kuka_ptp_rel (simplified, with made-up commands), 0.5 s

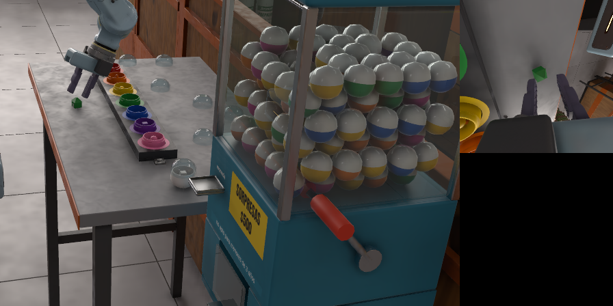R joints -49 46 -26 108 7 70 62, 401 231 35, -43 -13 -89, -86 -24 45, 30. Torso joints 541. Base. Camera 111 -1442 703, 34 83 -43, 94 -34 8

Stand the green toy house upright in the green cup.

PTP_REL {A1 1.82, A2 3.35, A3 1.52, A4 -2.96, A5 -3.10, A6 6.52, A7 -1.75}
